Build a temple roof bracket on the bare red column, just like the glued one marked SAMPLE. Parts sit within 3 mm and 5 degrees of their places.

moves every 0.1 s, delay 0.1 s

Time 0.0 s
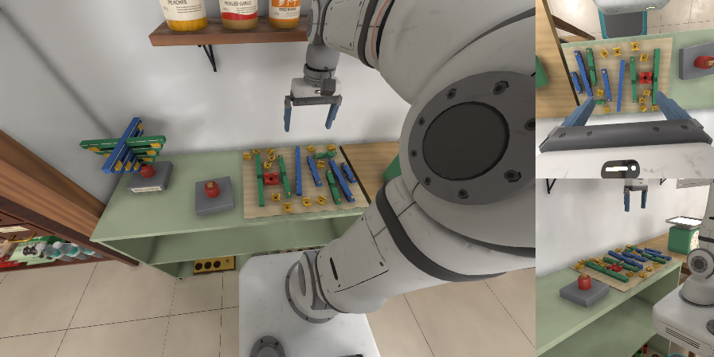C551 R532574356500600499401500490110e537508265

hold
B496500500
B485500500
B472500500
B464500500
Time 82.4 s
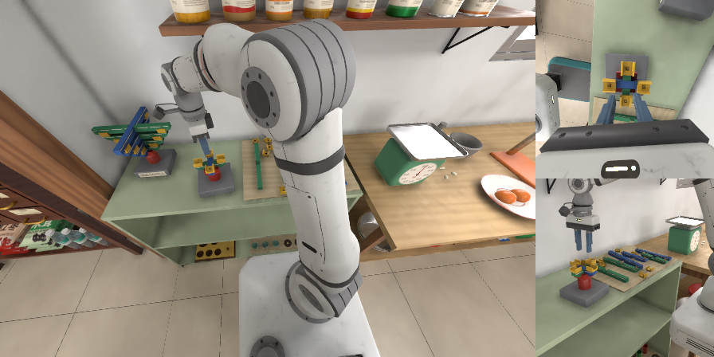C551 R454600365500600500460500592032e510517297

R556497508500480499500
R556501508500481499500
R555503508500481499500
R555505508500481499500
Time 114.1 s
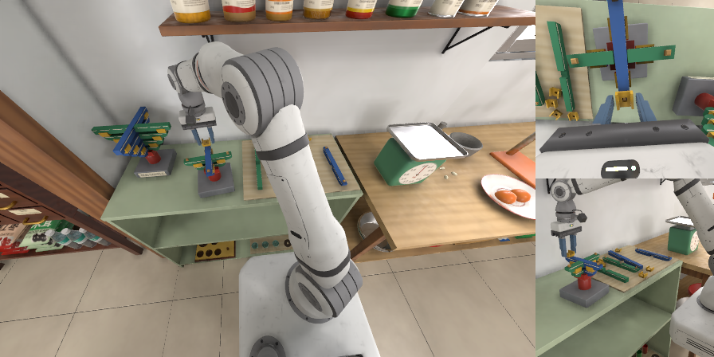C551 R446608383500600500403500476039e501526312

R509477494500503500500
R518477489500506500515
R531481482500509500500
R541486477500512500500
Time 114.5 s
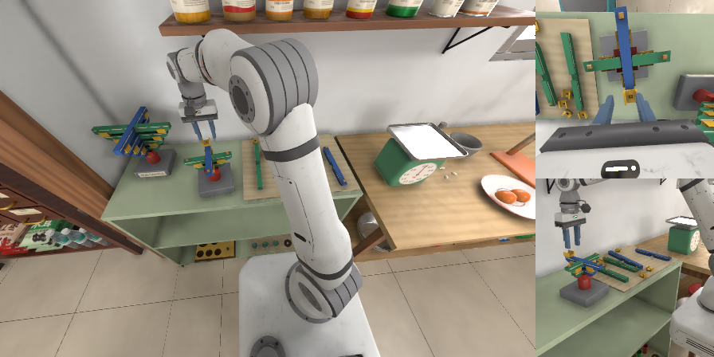C551 R451599379500600500402500482040e504523308

R549491476500515500500
R552494478500517500500
R554498481500517500500
R554501485500518500500
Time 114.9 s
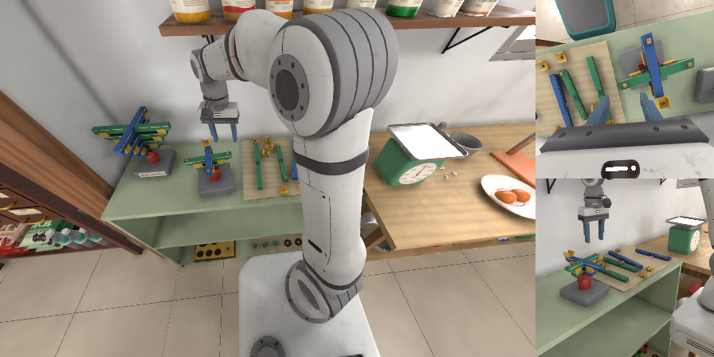C551 R471596370500600500400500504054e517514296

R555504490499519499500
R556506496499519499500
R556508502500519499500
R556509508500519500500
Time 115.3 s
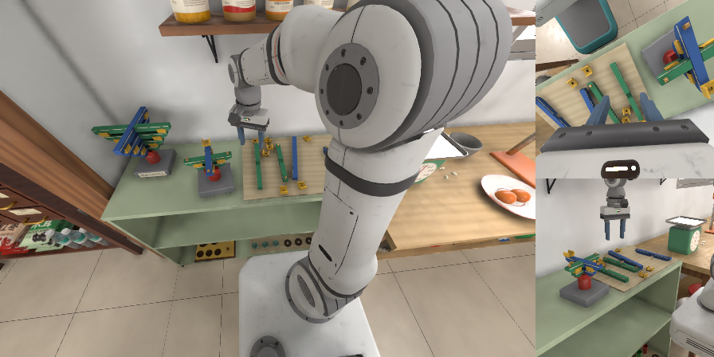C551 R493598366500600500405500530054e528511286

R554511515500519500500
R552513521500519499500
R548514527500518499500
R545515532500517499500
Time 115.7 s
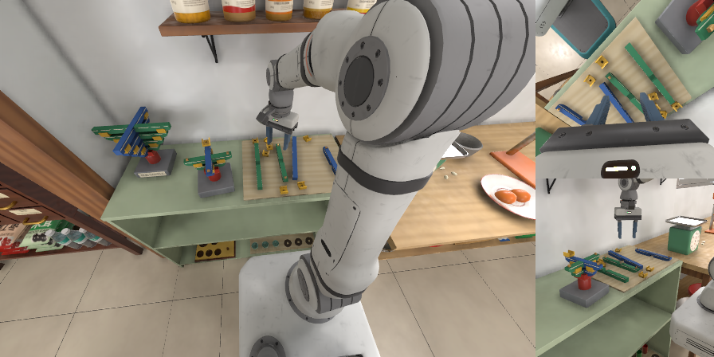C551 R515603372499600500416500555054e532510287

R542516536500517499500
R539516539500516499500
R536517542500514500500
R533518545501513500500
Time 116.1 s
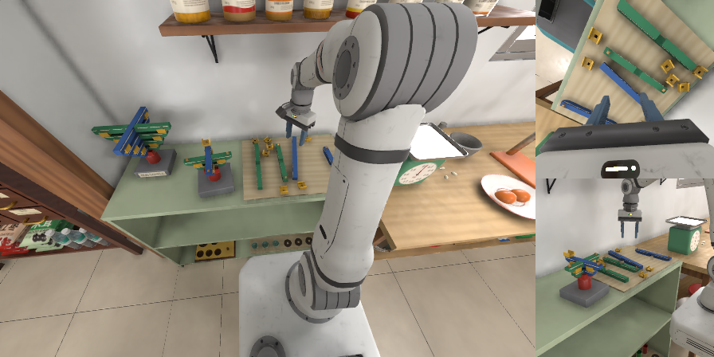C551 R532609387500600499431500573054e535514300

R531519546501512499500
R528519547501511499500
R526521548500510500500
R524523548500509500500
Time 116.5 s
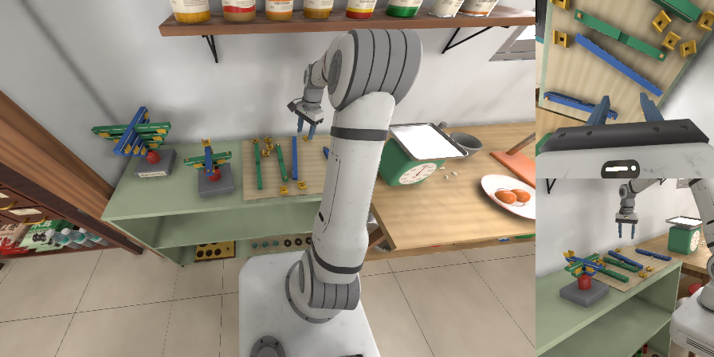C551 R545617405500600500445500583054e539522317

R521525547501507499500
R518526544501505499500
R513526536
R509525527501501500500
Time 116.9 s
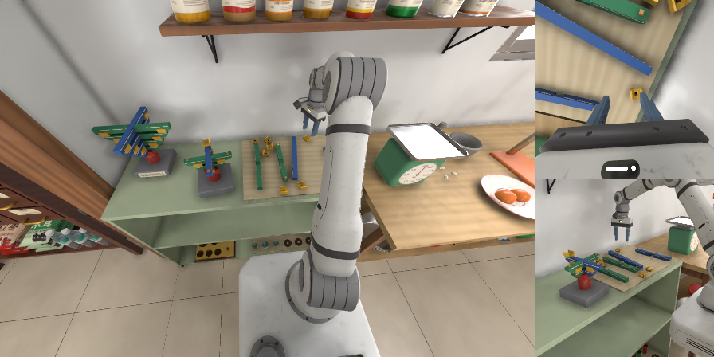C551 R554627423500600499453501588054e543535335

R505520516
R502515508
R501508503
hold
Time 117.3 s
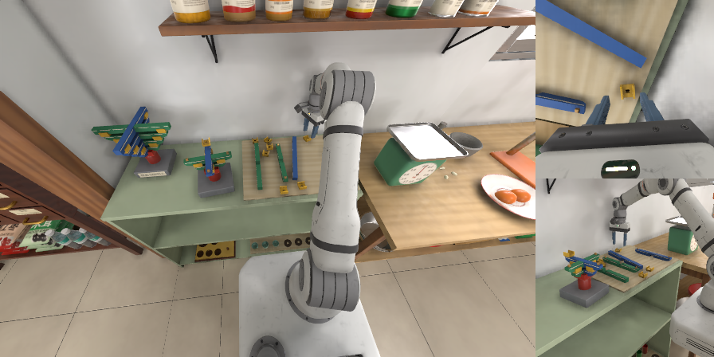C551 R556634429500600500454500589054e545543343

hold
hold
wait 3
R500507500
R500514500500499500500
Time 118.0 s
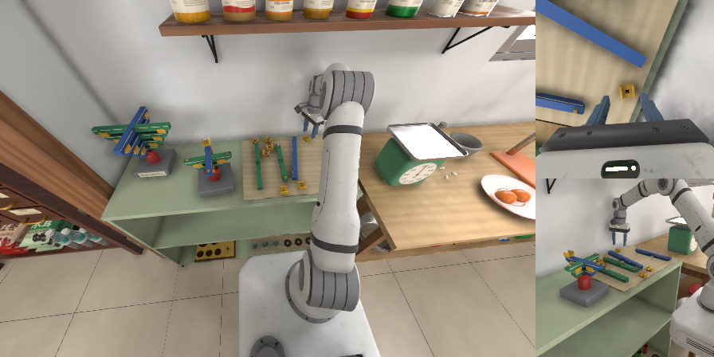C551 R556635429500600500453500589054e545543343

R500518500
R500516500
R500513499
R500509500
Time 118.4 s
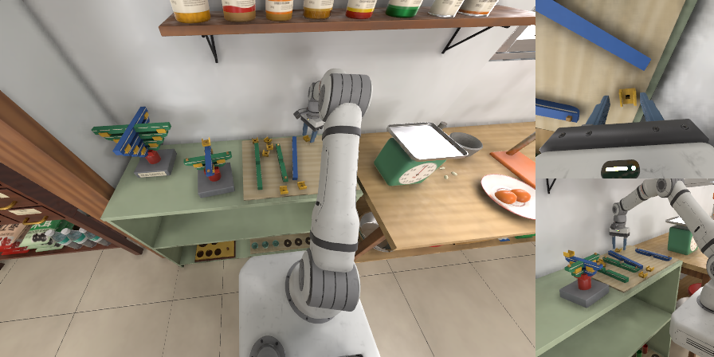C551 R556642429500600500453500588054e545546345

R500505500
hold
hold
R500499499500500500460
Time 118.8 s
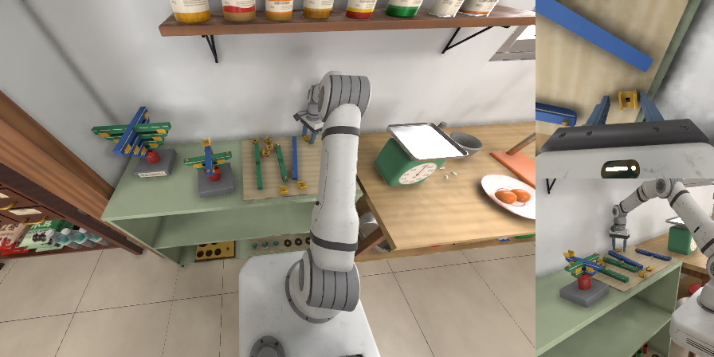C551 R556644429500600500453500588054e545547345

R500499500500500500460
R500500500500500500460
R500500500500500500460
R500500499500500500466
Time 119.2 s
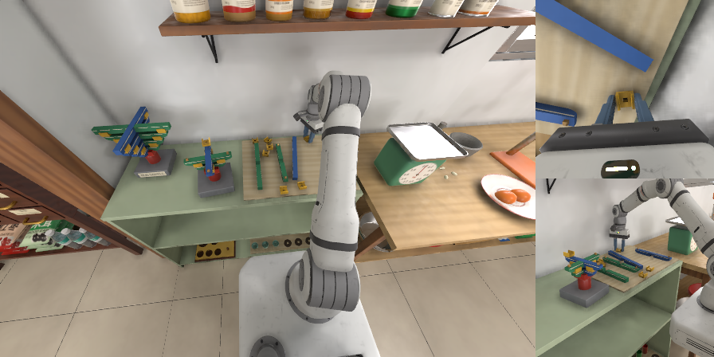C551 R556644429500600500453500588030e545547345

hold
hold
hold
R500491500
R499482500
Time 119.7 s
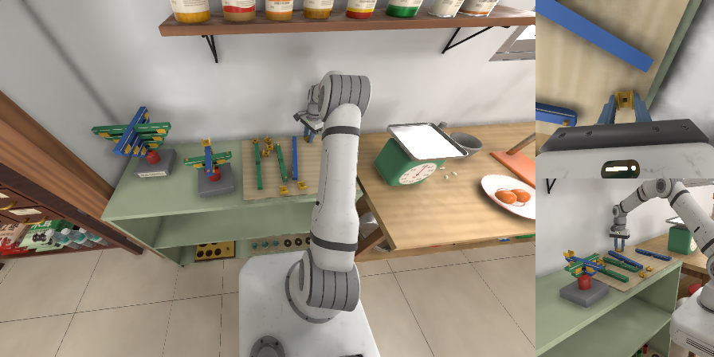C551 R556644429500600500453500588029e545546345

R494471496500498500500
R488466490500495500500
R478463482500490500500
R470466476500487500500
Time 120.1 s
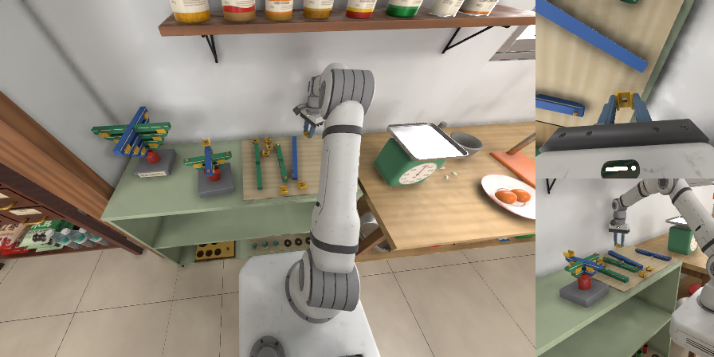C551 R553633427500600500450500587029e544541341

R464470472499485500500
R463473470499484500500
R462476470499483500500
R460478469500483500500
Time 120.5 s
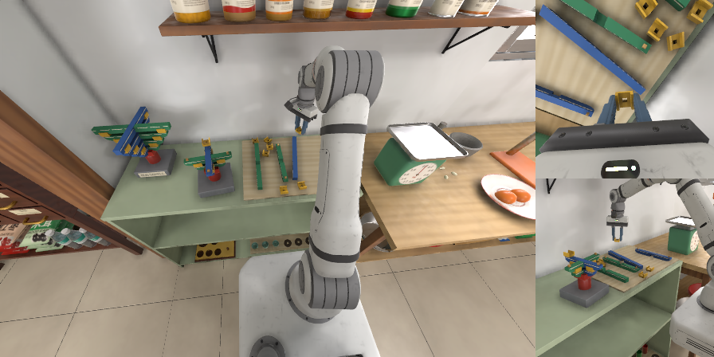C551 R540621417500600500433500574029e537530329

R459481468500483500500
R459482468499483500500
R459483468499483500500
R459484468499483501500
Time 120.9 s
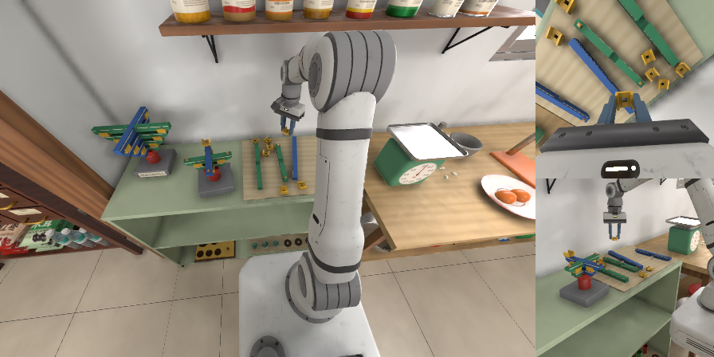C551 R523612404501600501417500556029e531522317

R459485467500483501500
R458486467500484500500
R458487467499484500500
R458487467499483500500
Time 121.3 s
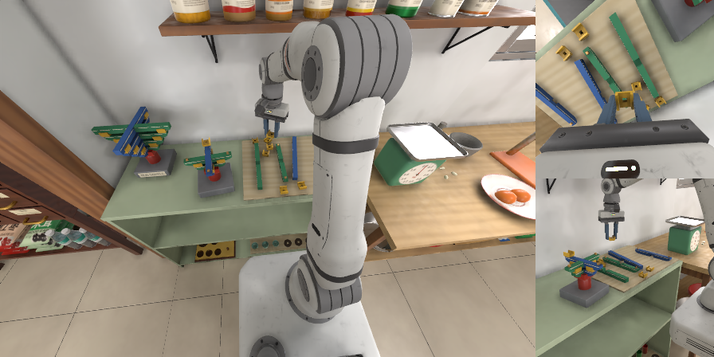C551 R506606390500600501406500534029e526516305

R458488467500483501500
R457490466500484501500
R457491467499484500500
R458492467499484500500
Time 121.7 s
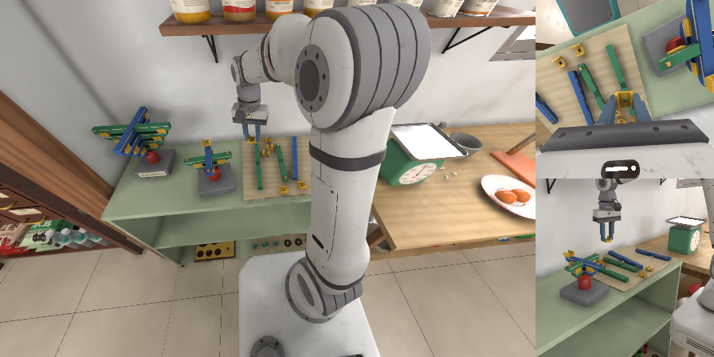C551 R488601377500600501401500511029e523513296

R457492467500485501500
R458493466500486501500
R458496467499487500500
R460499469499489500500
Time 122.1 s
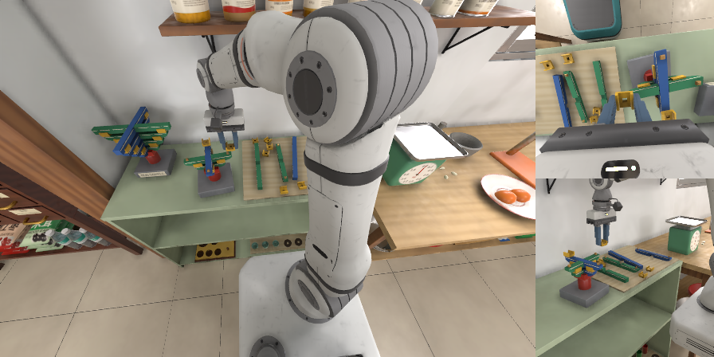C551 R470598363500600501401500489029e520512290

R466502473500492501500
R473505479500495501500
R483507486
R490508493
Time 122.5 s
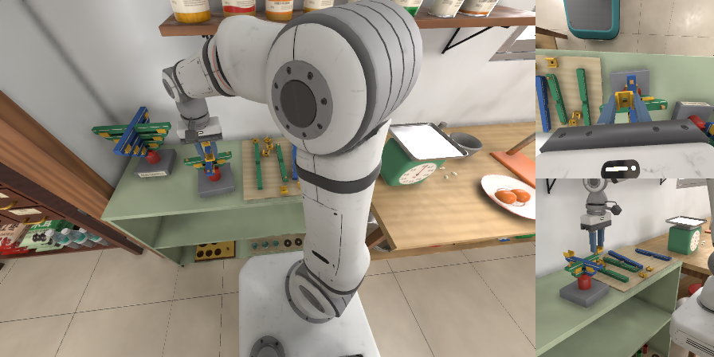C551 R456599352500600501403500476029e517512288

R497506497
hold
R500500500
hold
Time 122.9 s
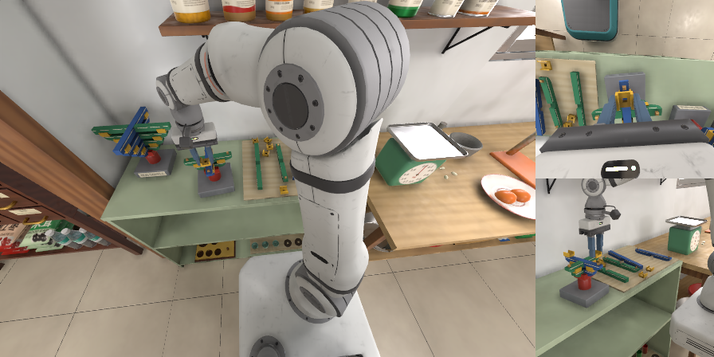C551 R454601350500600500403500476029e516513288

hold
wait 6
R501503495
R502506491
R502508492
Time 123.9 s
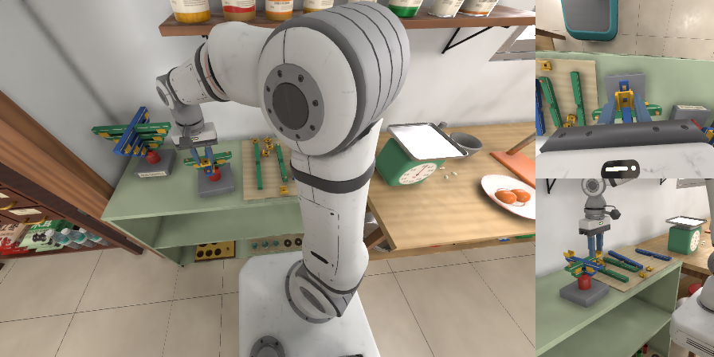C551 R454602349500600500403500476029e516513288

R501508496
R500508499
R500506500
R500505500
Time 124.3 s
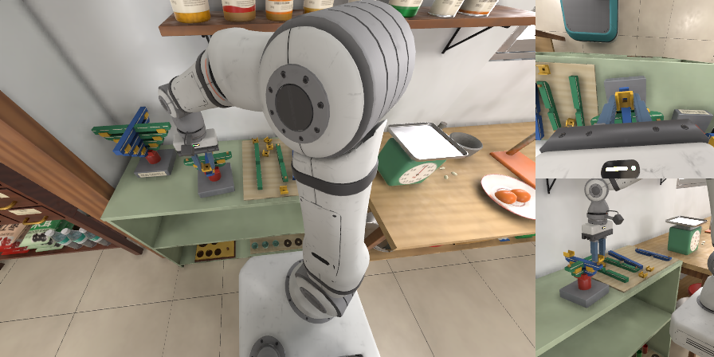C551 R454605347500600500403500476029e516513287

R500504500
R500505500
R500505501
R500504501
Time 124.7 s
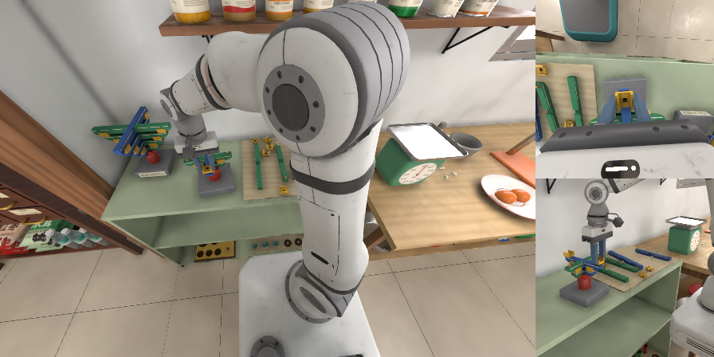C551 R454607347500600500403500476029e515513288

hold
hold
hold
R500500500500500500510
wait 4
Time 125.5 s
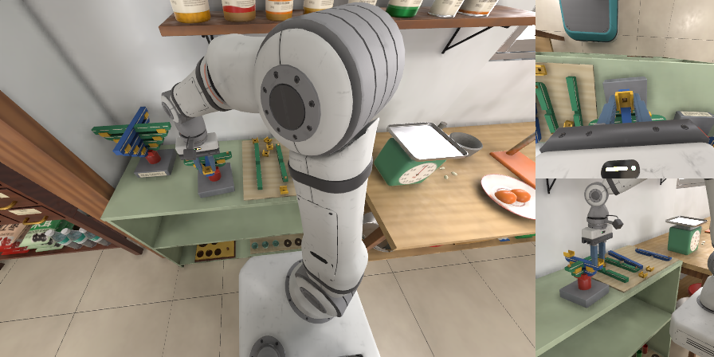C551 R454608347500600500403500476029e515513288

hold
hold
hold
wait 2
R500491500
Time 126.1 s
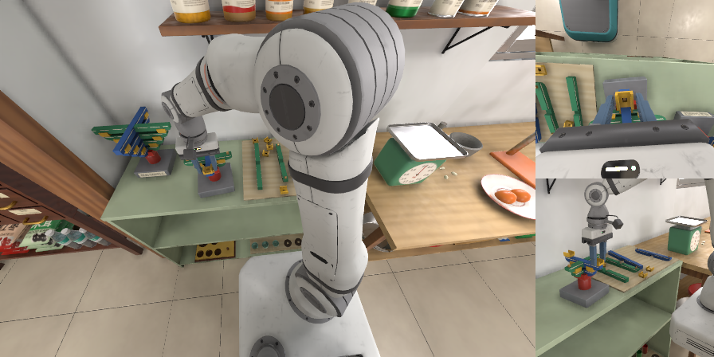C551 R454608347500600500403500476039e515513288

R501484501
R504481508
R508485519501500500503
R514491533501501500500
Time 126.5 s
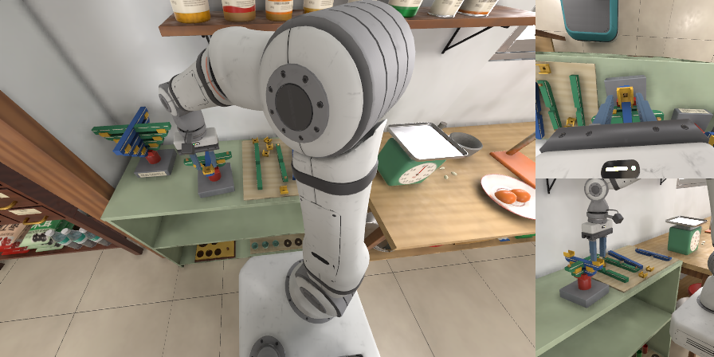C551 R455603349500600500403500476039e516513287

R519497544502501500500
R522503551502501500500
R522507553502501500500
R522510553502501500500
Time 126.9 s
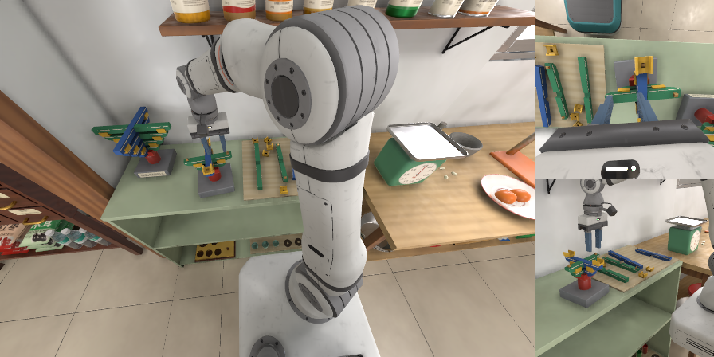C551 R462601365499600502403500477042e516514294

R522512553502501500500
R522514552503501501500
R522517552
R522519551503501500500
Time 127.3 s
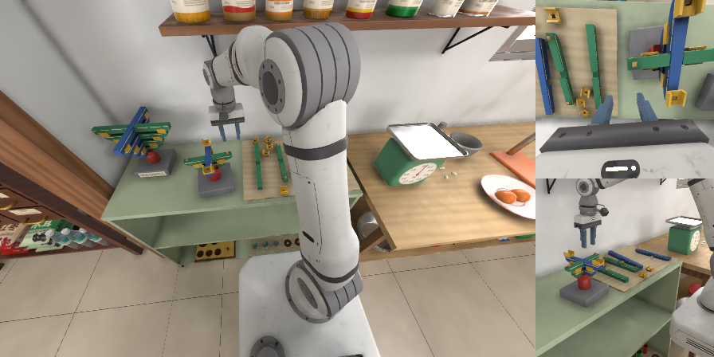C551 R471606387499600504402500479042e514519307

R521521550
R520523549502501500500
R520526548502501500500
R519529545502501500500
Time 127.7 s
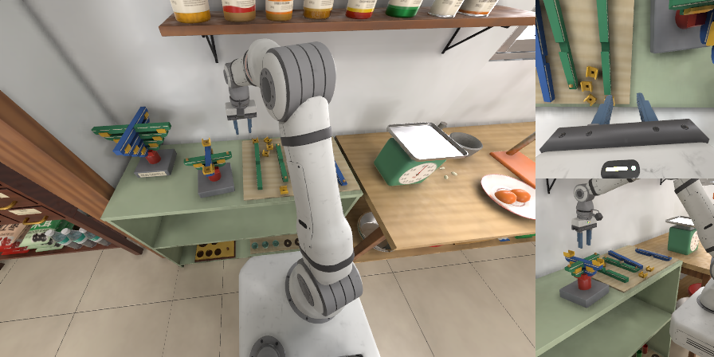C551 R480614408498600506402500480042e514528322

R517531540502501500500
R512532531
R508530521
R504523511
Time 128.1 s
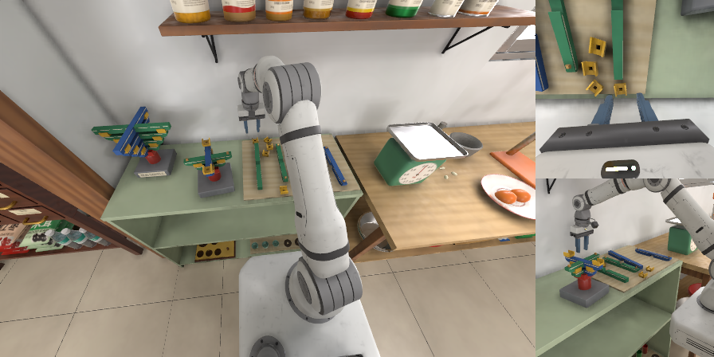C551 R487627424498600508402500481042e514539336

R502516505
R501508501
hold
hold
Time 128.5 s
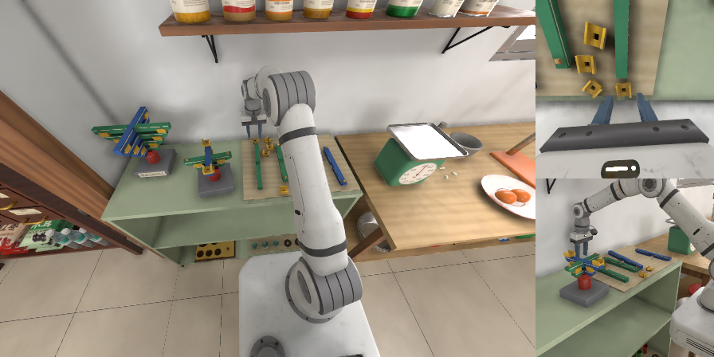C551 R488635427498600508402500481042e514543339

hold
hold
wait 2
R501507500
R501514499500499500500
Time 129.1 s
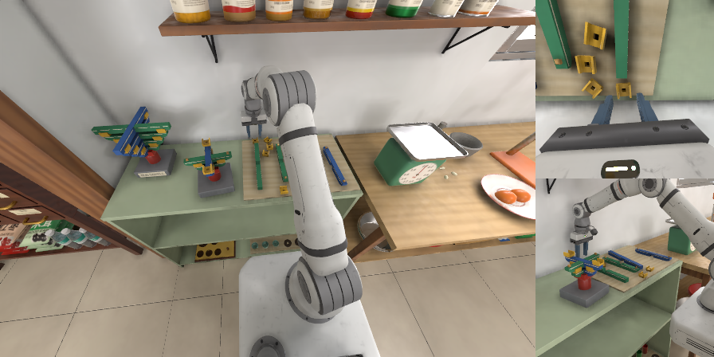C551 R488635427498600509402500481042e514543339

R501518499
R500517500
R500513500
R500509500
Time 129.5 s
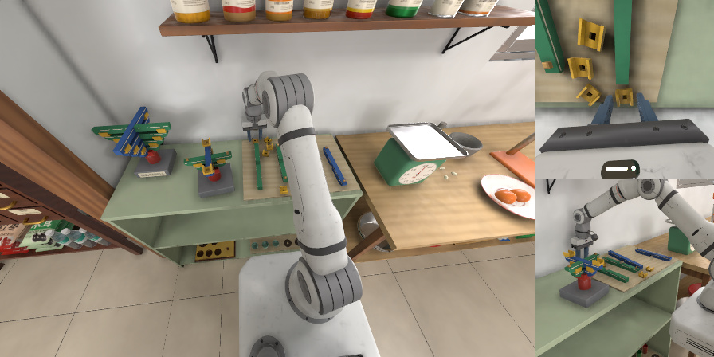C551 R489642427498600508402500480042e514545341

hold
hold
R500500500500500500460
R500500500500500500460
R500500500500500500460
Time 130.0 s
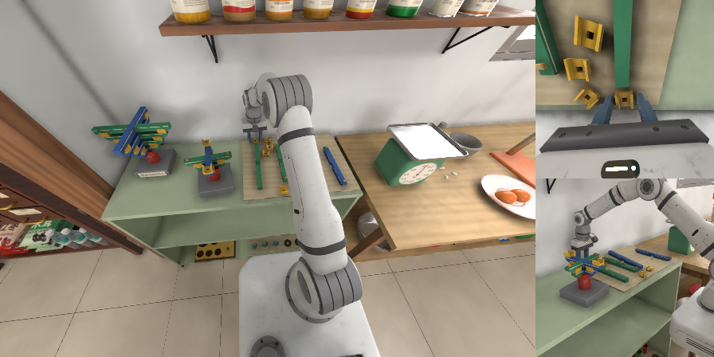C551 R489643427498600509402500480042e514546342

R500500500500500500460
hold
hold
hold
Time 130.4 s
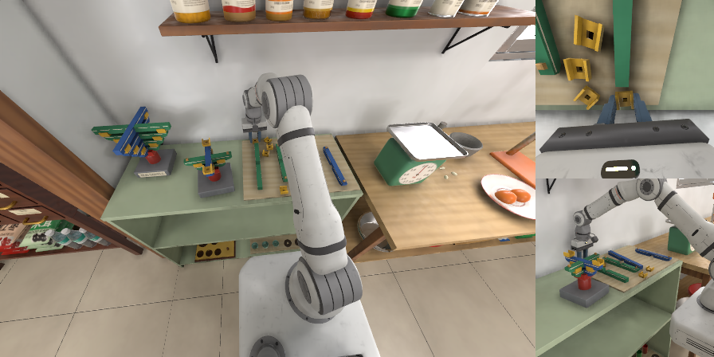C551 R488643427498600508402500480029e513546342

hold
R500491500
R500482499
R499469495501504500500
R497462491500508500500
R495462485500513500500
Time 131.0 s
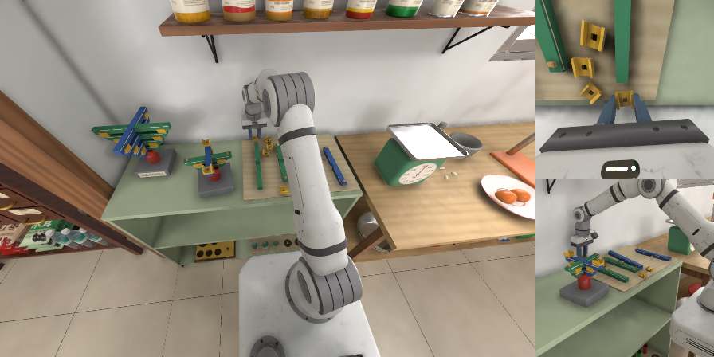C551 R488637426498600509402500482029e514543339

R494468482500516500500
R493473479500518500500
R493476478499519501500
R493480478499519501500
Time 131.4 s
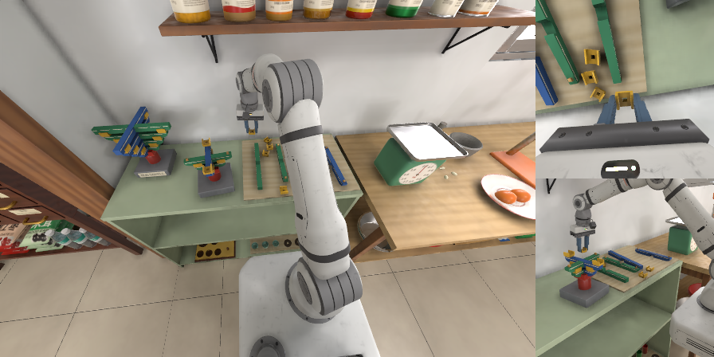C551 R486623420501600510400500504029e514535331

R492482478500519500500
R492484478500519500500
R493485478499519500500
R493486478499519500500
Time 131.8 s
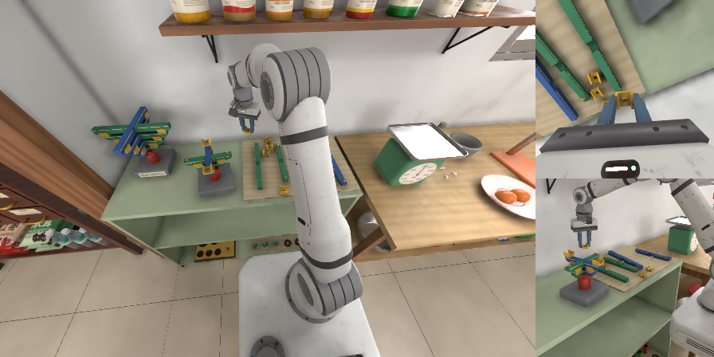C551 R483615410503600509405500531029e514528323

R492487477500519500500
R492487476500519500500
R493488476500519500500
R492489477499519500500
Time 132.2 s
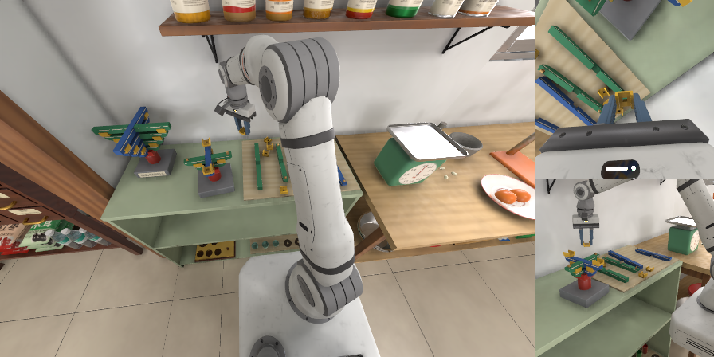C551 R480610401505600508417500556029e514524316

R492489476499519501500
R492489476500519501500
R492491475500519500500
R491491475500519500500
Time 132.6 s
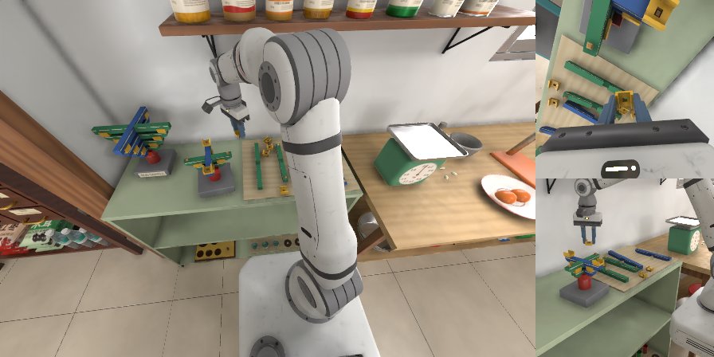C551 R476605391507600506436500576029e514520309

R491492475499519500500
R492491474499519500500
R491493474500518500500
R491495475500515500500
